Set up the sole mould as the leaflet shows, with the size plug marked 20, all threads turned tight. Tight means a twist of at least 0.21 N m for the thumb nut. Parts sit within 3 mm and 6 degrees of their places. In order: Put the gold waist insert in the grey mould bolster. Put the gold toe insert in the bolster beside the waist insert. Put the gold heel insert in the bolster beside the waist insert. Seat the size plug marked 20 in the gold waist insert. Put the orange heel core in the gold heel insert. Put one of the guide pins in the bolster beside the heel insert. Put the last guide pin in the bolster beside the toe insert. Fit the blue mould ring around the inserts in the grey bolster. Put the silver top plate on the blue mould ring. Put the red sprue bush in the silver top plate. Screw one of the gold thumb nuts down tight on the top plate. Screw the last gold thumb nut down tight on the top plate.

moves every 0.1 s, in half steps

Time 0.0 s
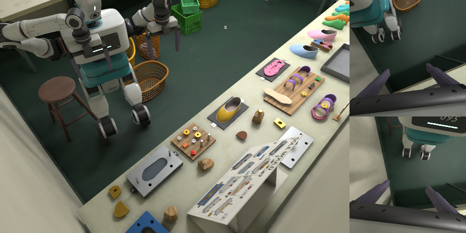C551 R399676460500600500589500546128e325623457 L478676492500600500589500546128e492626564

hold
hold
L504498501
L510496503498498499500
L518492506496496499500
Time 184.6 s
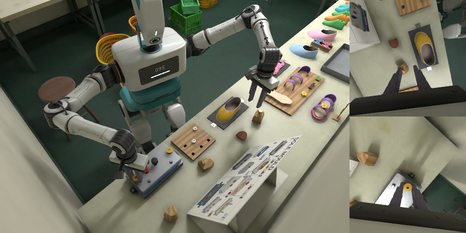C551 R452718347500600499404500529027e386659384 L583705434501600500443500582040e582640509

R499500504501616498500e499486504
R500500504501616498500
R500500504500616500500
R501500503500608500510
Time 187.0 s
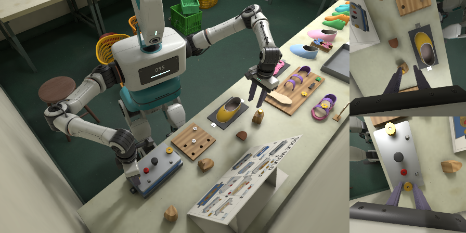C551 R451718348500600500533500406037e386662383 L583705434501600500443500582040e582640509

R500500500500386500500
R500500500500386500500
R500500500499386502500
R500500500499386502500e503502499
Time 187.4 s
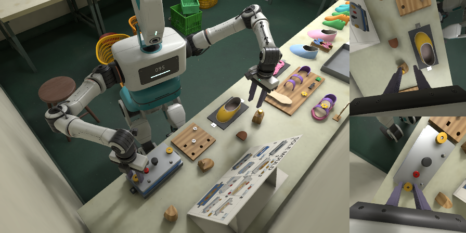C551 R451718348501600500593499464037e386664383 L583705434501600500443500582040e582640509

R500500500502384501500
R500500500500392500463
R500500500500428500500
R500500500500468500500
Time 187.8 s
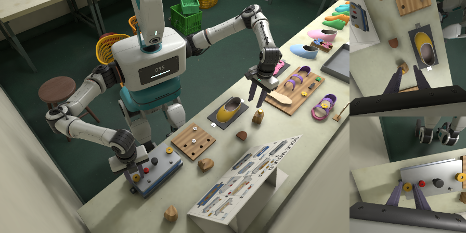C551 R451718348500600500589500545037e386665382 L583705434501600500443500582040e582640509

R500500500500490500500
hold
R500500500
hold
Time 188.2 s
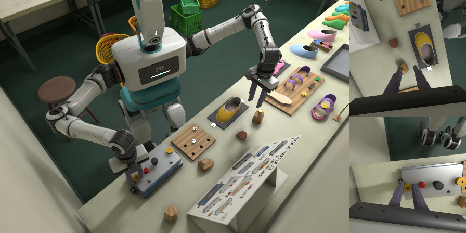C551 R451718348500600500587500550029e386665382 L583705434501600500443500582040e582640509

hold
hold
R500500500500548500500e499492502
R500500500500598500500
R500500500500614500500
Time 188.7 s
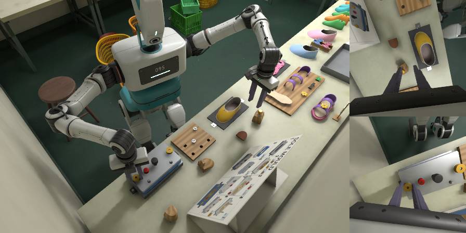C551 R452718348500600500599500516029e386664383 L583706434501600500443500582040e582640509

R500500500500614500500
R498500499500616500500
R498500499500616500500e499490502
R498500499500616500500
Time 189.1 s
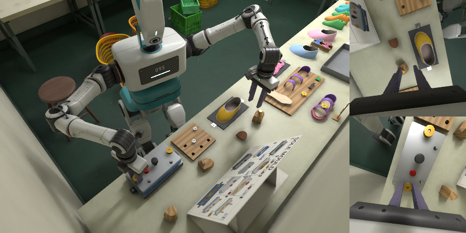C551 R452718348500600500576500435029e386663383 L583705434501600500443500582040e582640509

R498500499500616500500
R497500501500616500500
R496500500500616500500
R496500500500616500500e499490502
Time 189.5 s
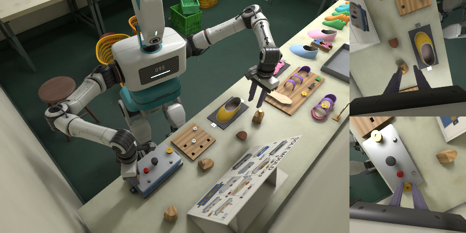C551 R452718348501600500499500400029e386663383 L583706434501600500443500582040e582640509

R497500501502616501500
R497500503502616501500
R497500503500616500500
R497500503502616501500e499488504
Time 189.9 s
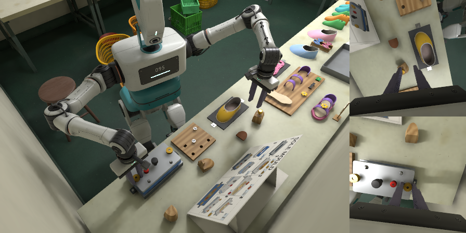C551 R452718347501600499422500437029e386661383 L583706434501600500443500582040e582640509

R497500503502616501500
R497500503502616501500
R499500504502614501500
R499500504502614501500
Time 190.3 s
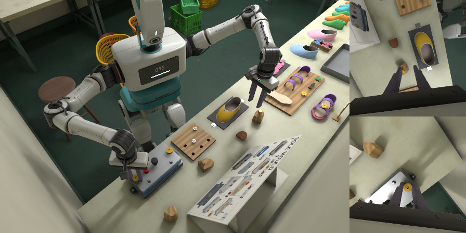C551 R452718347500600499400500508029e386659384 L583706434501600500443500582040e582640509

R499500504502616501500
R499500504500616500500e501488503
R500500504500616500500
R500500504500616500500
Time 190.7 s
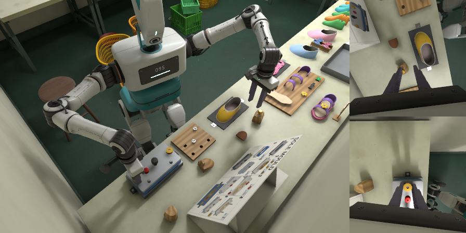C551 R451718347500600500452500588029e386657384 L583705434501600500443500582040e582640509

R501500503501608498510
R501500503501568498508
R501500503500518500500
R500500500500456500500
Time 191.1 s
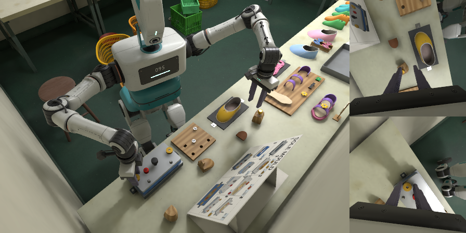C551 R451718348500600500500500600039e386657384 L583705434501600500443500582040e582640509

R500500500500408500500e501502498
R498500499500390500500
R500500500500386500500
R500500500500384500500
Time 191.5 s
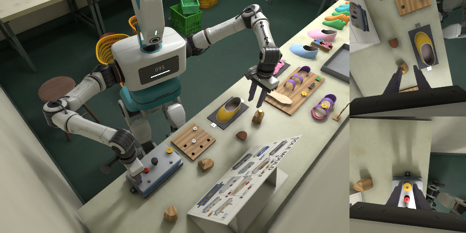C551 R451718348500600500431500572037e386658384 L583705434501600500443500582040e582639509

R500500500500384500500
R500500500500386500500e503502499
R500500500500386500500
R503500499500386500500
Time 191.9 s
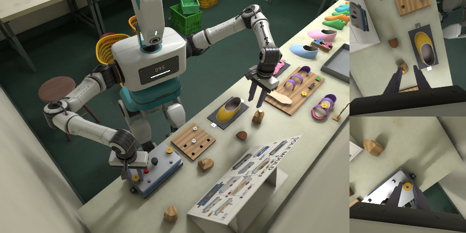C551 R451718348500600500400500494037e386660384 L583706434501600500443500582040e582640509

R500500500500386500500
R500500500500384500500
R500500500500384500500e497500501
R500502500500386500500
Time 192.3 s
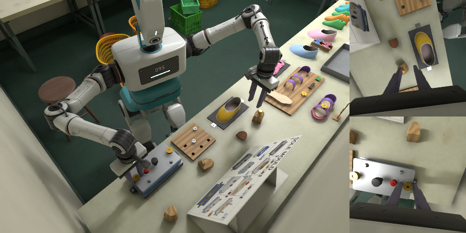C551 R451718348500600500440500420037e386661383 L583705434501600500443500582040e582640509

R500500500500386500500
R500500500500386500500
R500500500500386500500
R500500500500386500500
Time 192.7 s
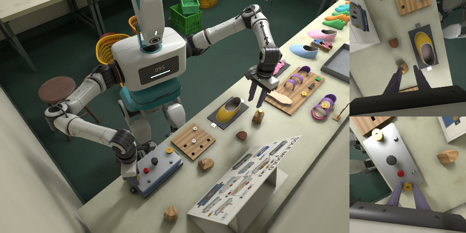C551 R452718348500600500522500402037e386663383 L583705434501600500443500582040e582640509

R500500500500384500500
R500500500500384500500e500500500
R500500500500386500500
R500500500500386500500
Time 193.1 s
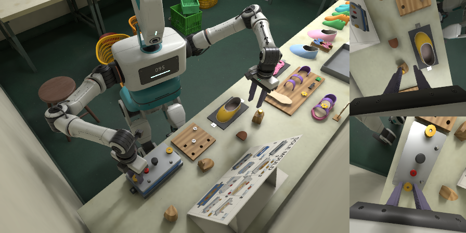C551 R452718348500600500583500445037e386664383 L583705434501600500443500582040e582640509

R500500500500386500500
R500500500500386500500
R500500500500392500463e503500499
R500500500499428502500
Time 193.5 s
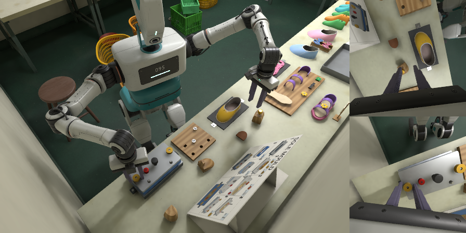C551 R452718348501600500596499527037e386665382 L583705434501600500443500582040e582640509

R500500500499468502500
R500500500500490500500
hold
hold
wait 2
